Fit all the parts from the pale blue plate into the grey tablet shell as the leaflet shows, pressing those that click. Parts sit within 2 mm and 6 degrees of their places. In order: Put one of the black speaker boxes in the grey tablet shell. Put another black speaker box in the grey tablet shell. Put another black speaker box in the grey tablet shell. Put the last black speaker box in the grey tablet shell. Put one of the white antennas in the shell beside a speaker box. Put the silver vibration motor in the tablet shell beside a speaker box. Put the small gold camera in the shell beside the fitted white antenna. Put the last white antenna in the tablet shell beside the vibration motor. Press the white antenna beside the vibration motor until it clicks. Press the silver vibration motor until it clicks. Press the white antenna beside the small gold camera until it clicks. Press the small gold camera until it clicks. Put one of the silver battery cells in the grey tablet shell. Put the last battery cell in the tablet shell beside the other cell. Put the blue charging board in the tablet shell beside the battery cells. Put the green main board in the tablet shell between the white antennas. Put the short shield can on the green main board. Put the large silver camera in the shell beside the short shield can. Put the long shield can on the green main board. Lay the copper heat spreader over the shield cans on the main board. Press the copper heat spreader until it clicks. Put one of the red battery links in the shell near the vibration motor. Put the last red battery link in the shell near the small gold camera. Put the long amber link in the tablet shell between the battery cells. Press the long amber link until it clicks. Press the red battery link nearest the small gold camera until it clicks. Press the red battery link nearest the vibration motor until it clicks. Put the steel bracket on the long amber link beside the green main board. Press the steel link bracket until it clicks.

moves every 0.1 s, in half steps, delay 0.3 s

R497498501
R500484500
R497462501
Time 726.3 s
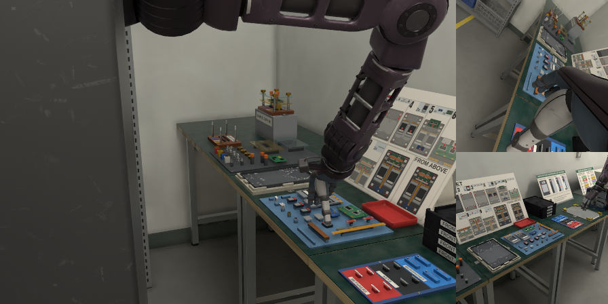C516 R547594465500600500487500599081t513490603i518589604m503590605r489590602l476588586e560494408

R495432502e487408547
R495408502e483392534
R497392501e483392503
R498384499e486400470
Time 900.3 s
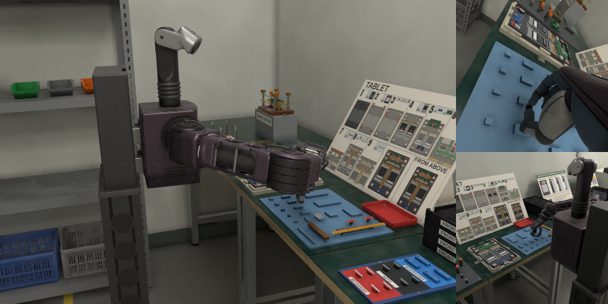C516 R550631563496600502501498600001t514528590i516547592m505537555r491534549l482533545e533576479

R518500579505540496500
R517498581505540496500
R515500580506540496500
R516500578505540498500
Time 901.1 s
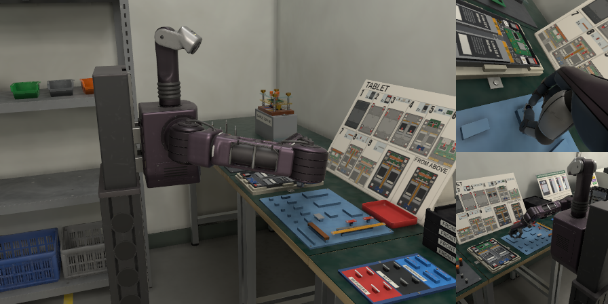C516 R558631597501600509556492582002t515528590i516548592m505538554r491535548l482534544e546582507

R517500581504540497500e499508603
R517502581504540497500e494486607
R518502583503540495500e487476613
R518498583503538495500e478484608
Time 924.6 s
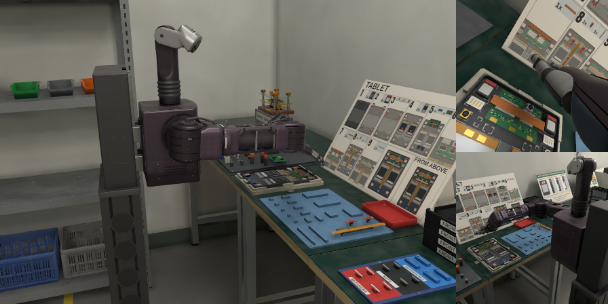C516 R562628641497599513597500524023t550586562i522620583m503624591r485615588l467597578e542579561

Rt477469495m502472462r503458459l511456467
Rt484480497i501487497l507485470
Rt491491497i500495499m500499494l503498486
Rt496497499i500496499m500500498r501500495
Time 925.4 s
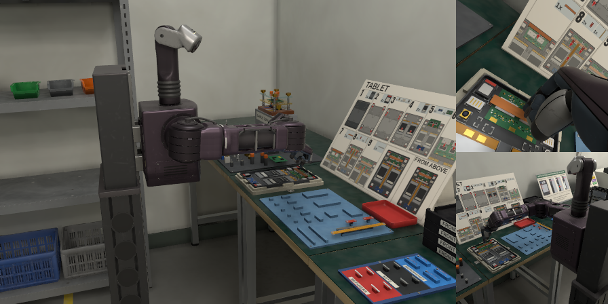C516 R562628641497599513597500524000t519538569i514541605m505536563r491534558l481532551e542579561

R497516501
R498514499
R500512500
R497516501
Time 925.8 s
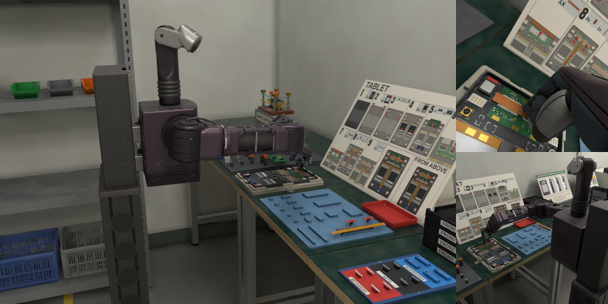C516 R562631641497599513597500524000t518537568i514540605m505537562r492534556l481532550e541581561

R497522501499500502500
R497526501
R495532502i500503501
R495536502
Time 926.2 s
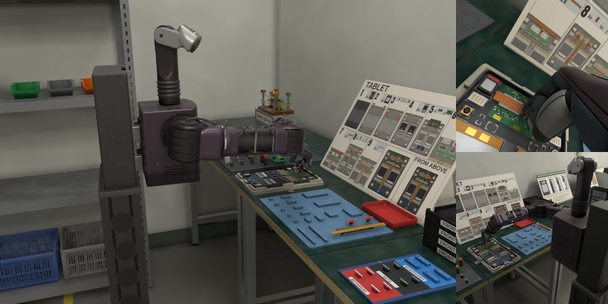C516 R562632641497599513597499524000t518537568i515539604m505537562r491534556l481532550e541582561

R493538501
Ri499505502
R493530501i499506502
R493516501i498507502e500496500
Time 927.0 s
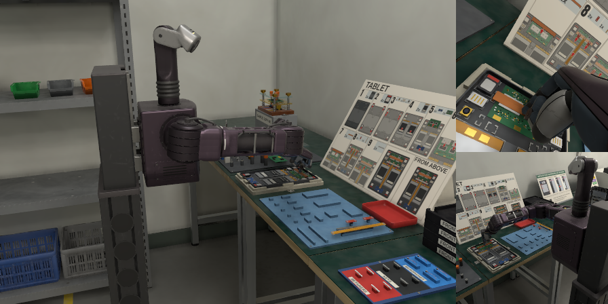C516 R562633641497599514597499524000t518537568i515538604m505537562r491534556l481532550e541582561

R498466499i500499500
hold
hold
hold
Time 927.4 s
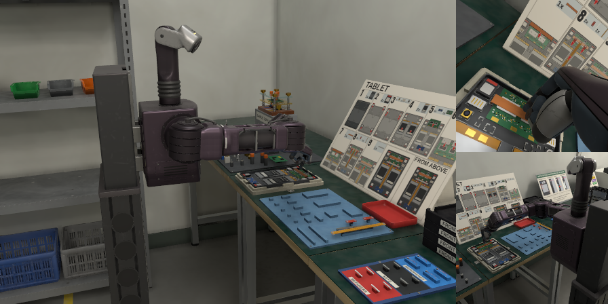C516 R562628641496599513597500524000t518537568i514543605m505537562r491534556l481532550e542579561

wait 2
Rt500500506i499507502
Rt498493524i498523504
Rt496472535i498538501l501500500
Rt496457528i500539497
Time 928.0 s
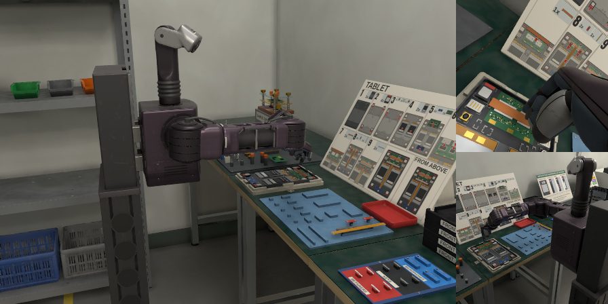C516 R562626641496599513597501524000t518537568i514540605m505537562r491534556l481532550e542577561

Rt497462512i500528495
Rt498476500
Rt499490498
hold
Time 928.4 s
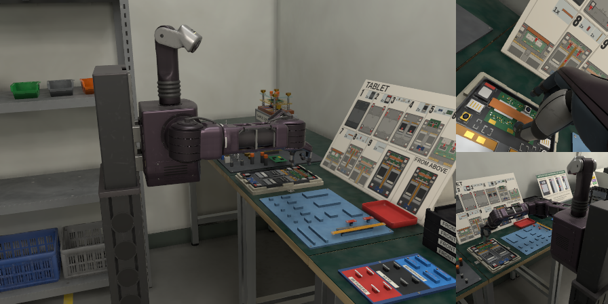C516 R562626641496599513597501524040t514505605i513578607m505537562r491534556l482532550e542577561

Ri500504499
R500498496t500505501i500497500
R506500479t501510499i500489494
R513500457t500513494i500486490e518484460
R521500432500498500500t500513488i500488487e527460438
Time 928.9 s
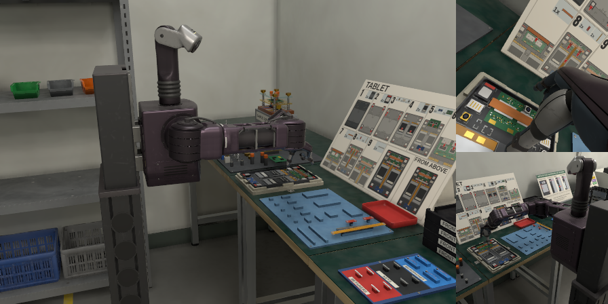C516 R562626641496599513597501524059t512490603i513586605m505537562r491534556l482532550e542577561

R529500414t500511488i501491491
R533502400497498501500t501511492i501492496
R535500397497498501500t500507497i500497499
R537500397498496499500t500503499i500497500
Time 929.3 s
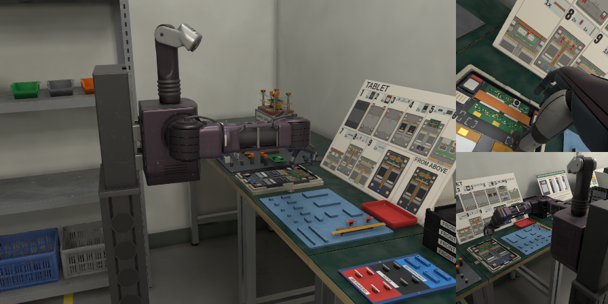C516 R565626633497599513597500525037t513504598i513571595m505537562r491534556l482532550e545574553

R534502398
R534502398t500501500m500500498r500500498l501501498
R535502397497498501500t500499500m500500499r501500500l500501500
R536500395497496501500t500501500i500498500m500500499r500500499l500500499
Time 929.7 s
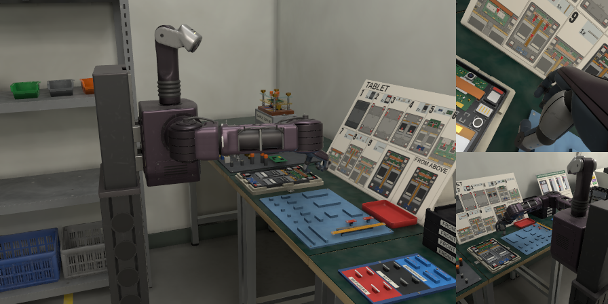C516 R571626615496599512597500526024t513514591i513564591m505537562r491534556l482532550e549573533

R535500397t500500499i500499500m500500501r500500501l500500501
R535500397498498499500t500502500i500498500m500500499r500500499l500500499
R534502398498498499500i500501500m500500501r500500501l500500501
R534502398498496499500
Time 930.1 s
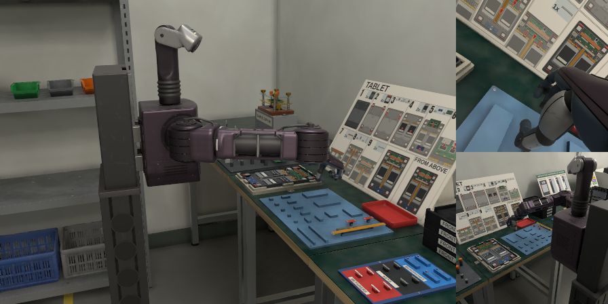C516 R580627591496599511596500528023t513514591i514562591m505537561r492534555l482533549e548573513

R535502397
R537500397498498499500
R535502401498498499500
R531508408
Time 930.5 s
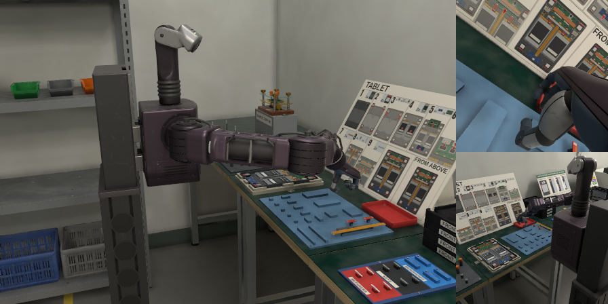C516 R587627570496599511595500530021t513516591i514562591m505537562r492534555l482533550e543574495

R527518422500498500500
R517530450
R506534479e501482498
R500524496
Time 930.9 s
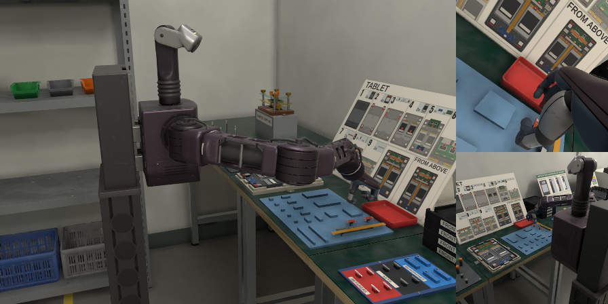C516 R595628550497599510595500532021t513516591i514562591m505537562r492534556l482533550e536574483

hold
hold
hold
hold
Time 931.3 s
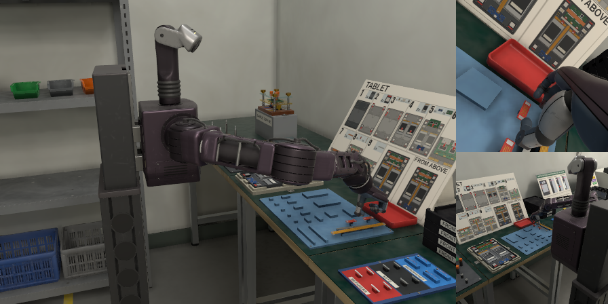C516 R597634543496599510595500533021t513516591i514562591m505537562r492534556l482533550e534573481

R498504504
R498510504
R499512502
R499510502
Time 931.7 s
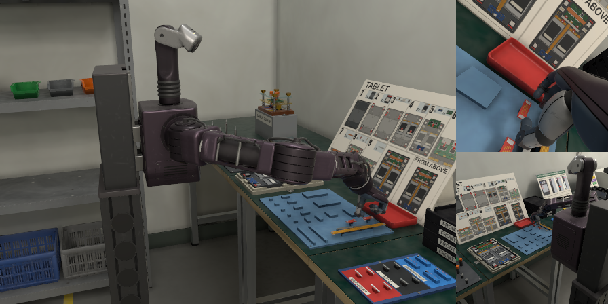C516 R597634543496599510595500532021t513516591i514562591m505537562r492534556l482533550e534573481

hold
hold
hold
hold
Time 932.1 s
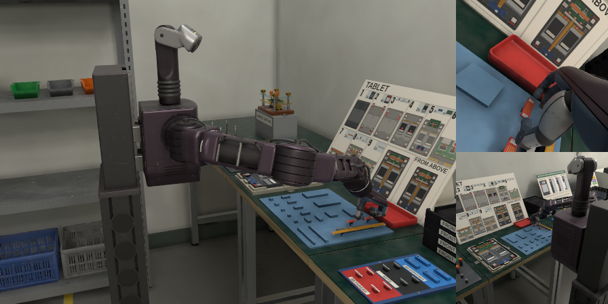C516 R597637543496599510595500532021t513516591i514562591m505537562r492534556l482533550e535574481

Rt501505500i500495500
hold
Ri501495500
Ri501495500
Rt500499499i500498499
Rm500500498r500500498l501500498
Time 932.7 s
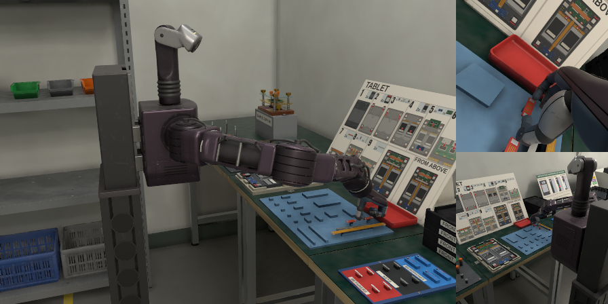C516 R597637543496599510595500532015t514520591i514558591m505537562r492534556l482533550e535574481

Rt500503499i500498499
R499490502m500500497r500500498
R498478504r500501498l500501498
R492468516t500502499
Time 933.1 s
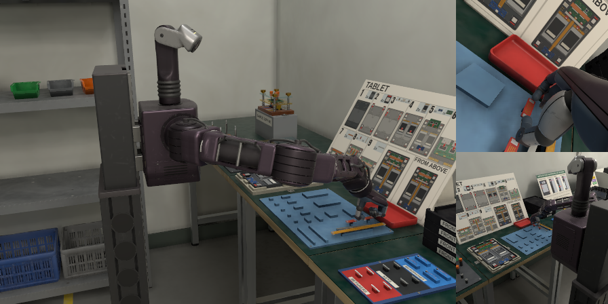C516 R597637543496599510595500532016t514519591i514557591m505537562r492534555l482533550e535574481

R483466534m500500499
R470478563
R460490587
R453498600e532498552
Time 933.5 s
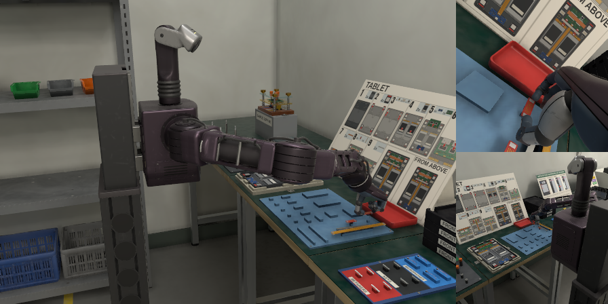C516 R596632545496599510595500532015t514520591i514558592m505537559r492534552l482534547e535573481

R452500603e534498560
R451500605e534502565
R451498605502500501500e532504573
R451500605e531504579
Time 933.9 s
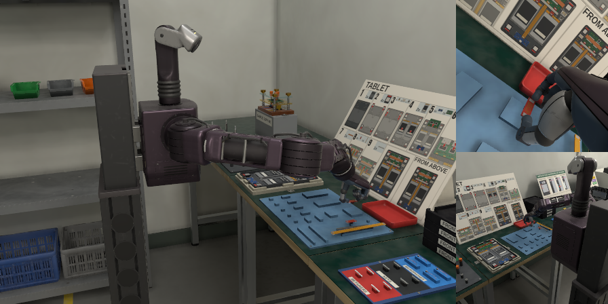C516 R589631560496599510595500532015t514520591i514558592m505537558r492535552l482534547e539572488

R451500605e529502584
R451500605
R451498605502498501500
R451498605
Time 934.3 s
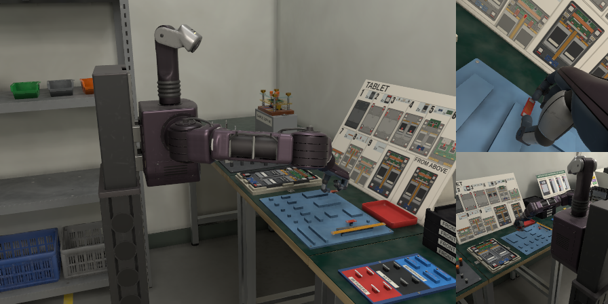C516 R579631583496599511595500532015t514520591i514558592m505537558r492535552l482534547e546572503

R451498605e505504599
R452500603e499488603
R452500603503500499500e491484605
R454498598e486492598
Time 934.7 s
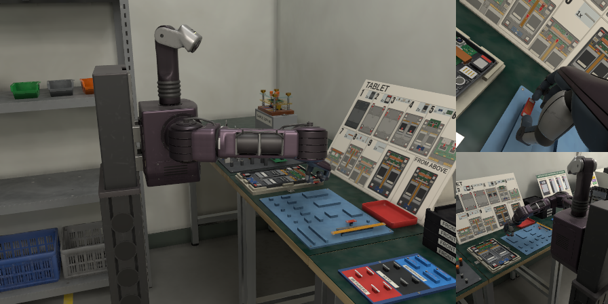C516 R570631602495599511594501533015t514520591i514558592m505537558r492535552l482534547e549574522

R458500586e482500587
R469510561
R482518536
R492514516
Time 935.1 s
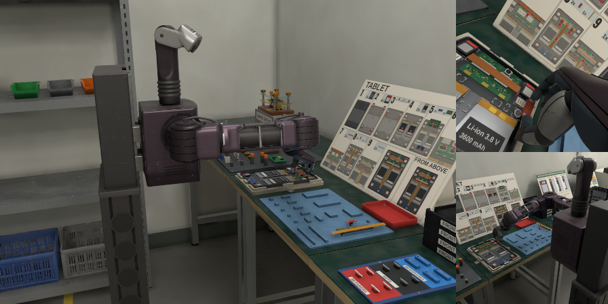C516 R561631622495599512594501533015t514520591i514558592m505537558r492535552l482534547e548572543

hold
hold
hold
R496506498
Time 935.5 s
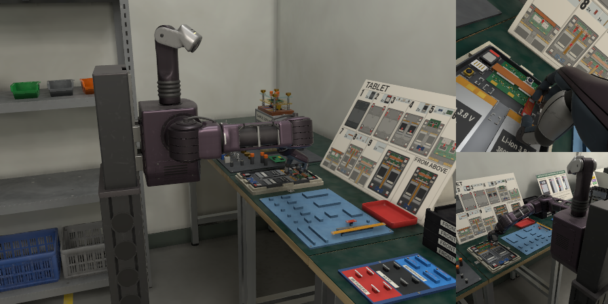C516 R557633632495599512594500533015t514520591i514558592m505537558r492535552l482534547e545574552

R497512496503500499500
R497514496
R498510499
R497506501
hold
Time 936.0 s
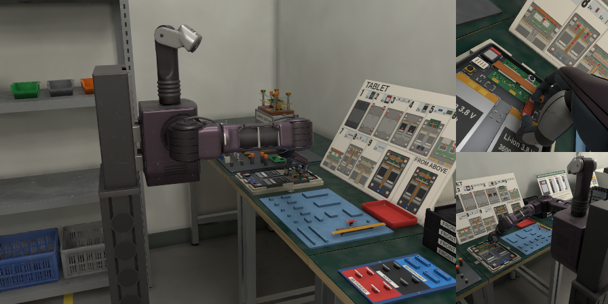C516 R556635631496599513594500533015t514520591i514558592m505537558r492535552l482534547e546575552

hold
hold
hold
Rt500501500i500499500
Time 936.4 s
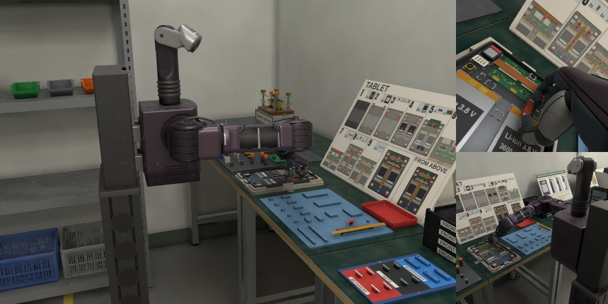C516 R556636631496599514594500533015t514520591i514558592m505537558r492535552l482534547e546576551

Rt500499500i500501500
Rt500496500i500503500
Rt499494501i499506500
Rt499495500i499507500m500500502r500500501l500500501
Ri499504500m500500503r500500502l500499502
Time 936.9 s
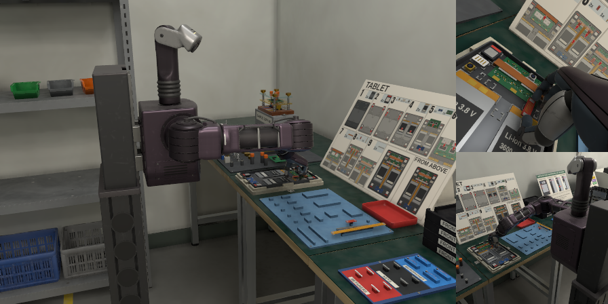C516 R556636631496599513594500533015t514520591i514558592m505537558r492535552l482534547e546576551

Rm500500503l500499502
R498496499i500502500m500500502r500500502l500499502
R502482492
R506470479r500499501
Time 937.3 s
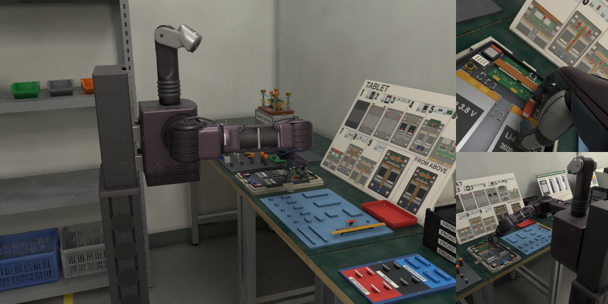C516 R556636631496599513594500533024t513514591i513564592m505537560r492534553l482534548e546576551

R514474446498500499500
R522488417i500499500e519482420
R529498396e518486399
R531498390
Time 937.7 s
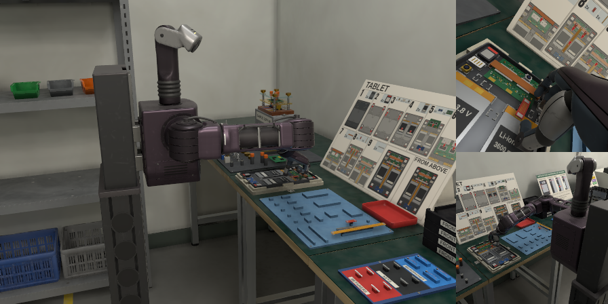C516 R557634630496599513594500533025t513514591i513566592m505537562r492534555l482533550e546575549

R531498388497500501500
R531498388
R532500389
R531500390e479486397
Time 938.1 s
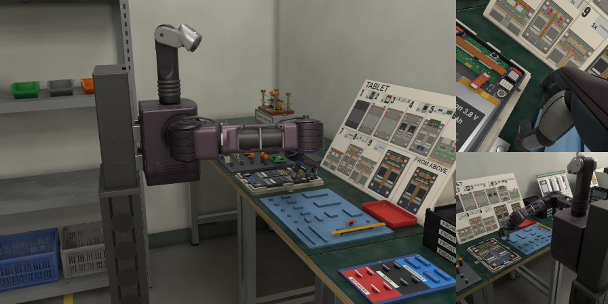C516 R562632613496599513594499533025t513514591i513565592m505537562r492533555l482533550e550572531

R530500389497500501500e472482400
R530498389e464486399
R531498390e460492407
R531500392498500499500
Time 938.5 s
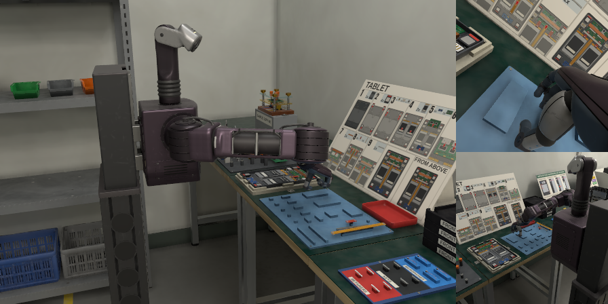C516 R569632587496599512594500533025t513514591i513565592m505537562r492533555l482533550e547571508

R531498390
R531498390498502499500
R529498396497502501500
R524500409
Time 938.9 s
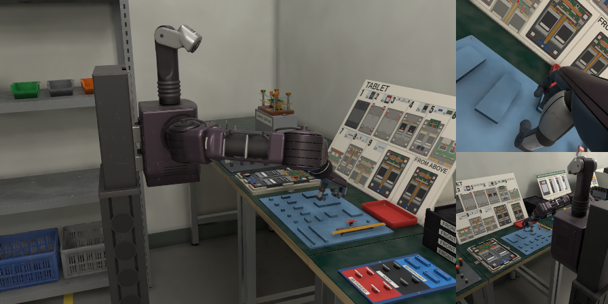C516 R575632567496599511594500533025t513514591i513565592m505537562r492533555l482533550e539569489

R518508435498500499500e471498469
R511516461
R506514483
hold
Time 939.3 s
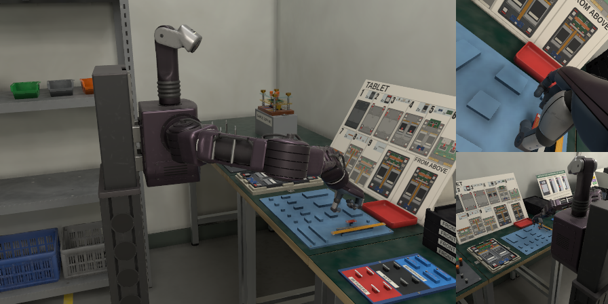C516 R582632543496599510595501532025t513514591i513565592m505537562r492533555l482533550e529569475

hold
hold
hold
hold
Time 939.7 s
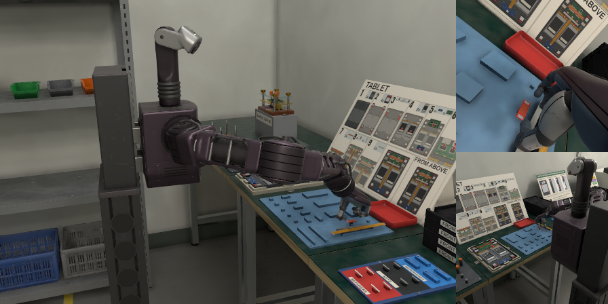C516 R584634538496599510595500533025t513514591i513565592m505537562r492533555l482533550e527570473

R498500504
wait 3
R496504503t500501500i500498500
R497510505i500497499m500500499r500501498l501501499
R497514505i500499500m500500501r499500500l501500500
R498512504t500502500i500498500m500500499r500500499l500500499
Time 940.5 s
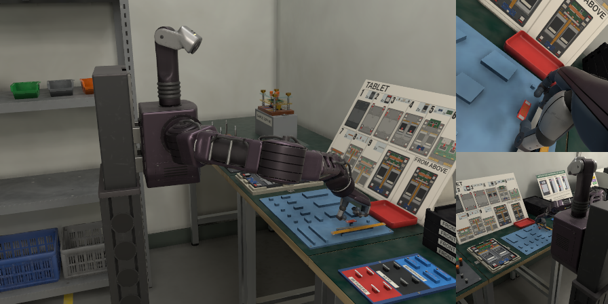C516 R584634538496599510595500532025t513514591i513565592m505537562r492533555l482533550e527570473

Rt500501500i500499500m500500501r500500501l500500501
R499502502t500501500i500498500m500500499r500500499l500500499
Ri500501500m500500501r500500501l500500501
Ri500501500
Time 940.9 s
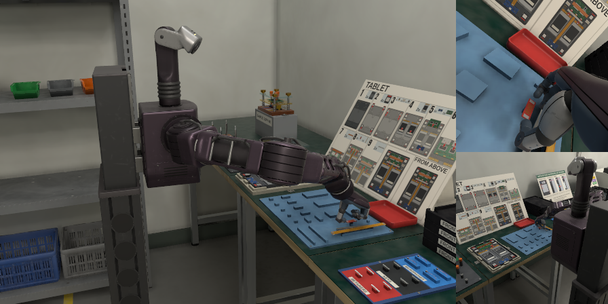C516 R584637539496599510595500533022t513515591i514563591m505537562r492534555l482533549e528571473

hold
Rt501505500i500495500
hold
Ri501495500
Rt501502500i501495500
Rt500499499i500498499m500500499
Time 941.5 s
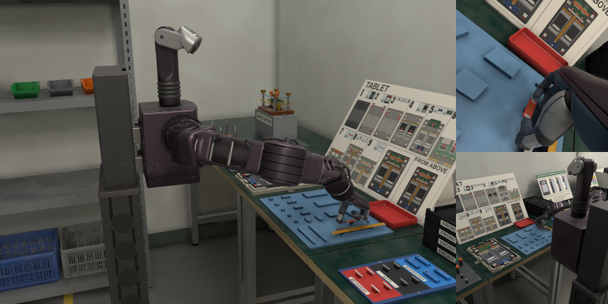C516 R584637539496599510595500532020t513517591i514561591m505537563r492534555l482533550e528571473

Rm500500498r500500498l500500498
R498494499t500502499i500498499m500500497
R497484501r500500498
R496472512m500500498r500501498l501501498
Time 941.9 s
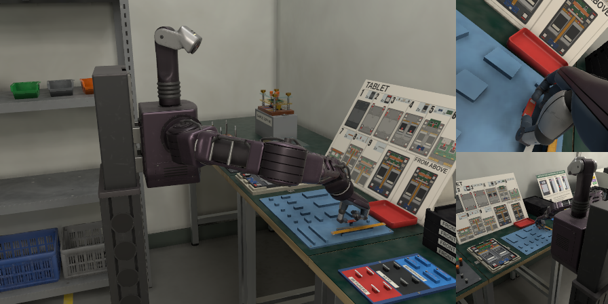C516 R584637539496599510595500533015t514519591i514557592m505537563r492534555l482533550e528571473

R491466527
R483470554
R475484584
R469496605
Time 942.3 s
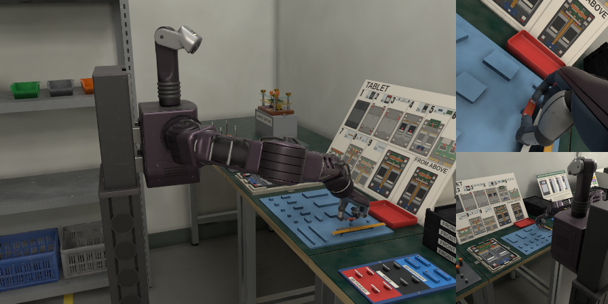C516 R583634539496599510595500532015t514520591i514557592m505537559r492534553l482533548e528570473

R467500613e553496572
R464500614502500501500e552498583
R464500614e548500590
R464500614e543504592
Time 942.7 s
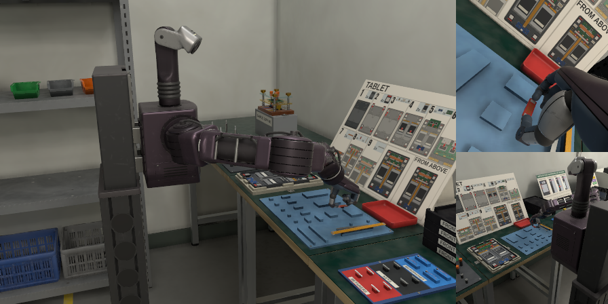C516 R579631554496599510595500532015t514520591i514558592m505537559r492535552l482534547e534569481

R465498612e537504602
R465498612e530504603
R465500612503498499500e522506606
R465498612
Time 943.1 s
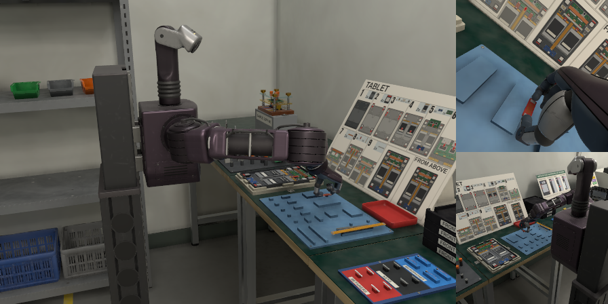C516 R572631577496599510595501532015t515520591i514558592m505537559r492535552l482534547e544569499

R465498612
R465500612
R465500612e491504614
R465500612
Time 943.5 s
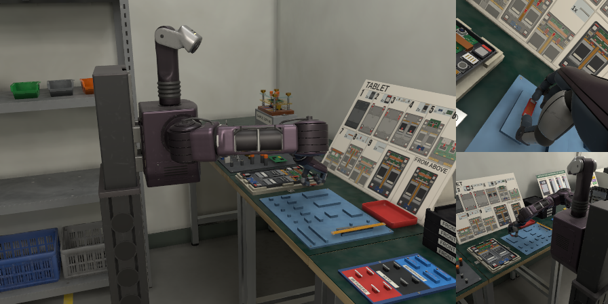C516 R566631597496599511594500533015t515520591i514558592m505537559r492535552l482534547e549570521

R463498611
R465498608502500501500
R468498603e464534592
R474506581
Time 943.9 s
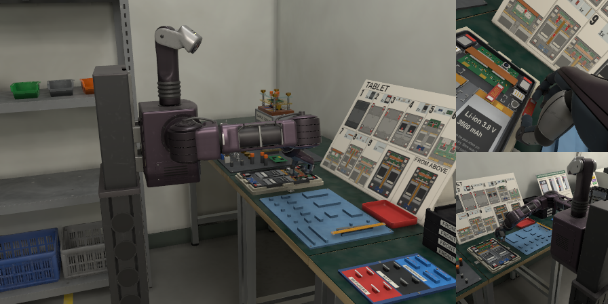C516 R559631622496599511594500533015t515520591i514558592m505537559r492535552l482534547e548571543

R482516553
R492520525e486526522
Rt499501500i501497499
R499502502
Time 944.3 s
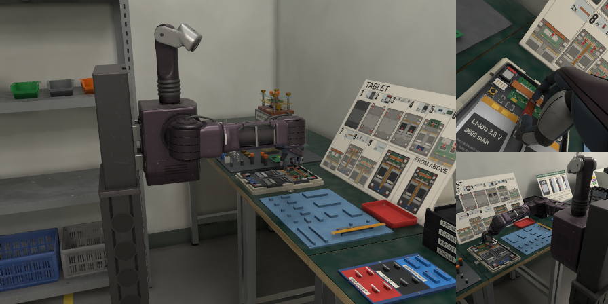C516 R552631642495599511594501533015t515520591i514558592m505537559r492535552l482534547e541576562

hold
hold
hold
hold
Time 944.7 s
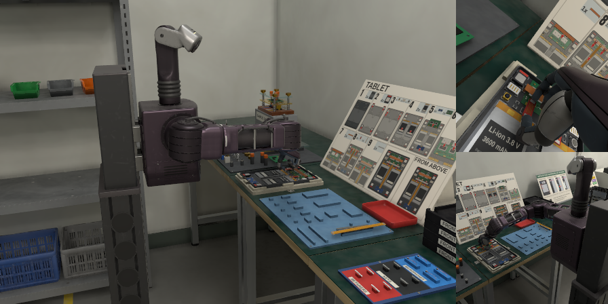C516 R551634646495599512594501533015t514520591i515557592m505537559r492535552l482534547e539580565

R499500497
hold
R499500497
hold
hold
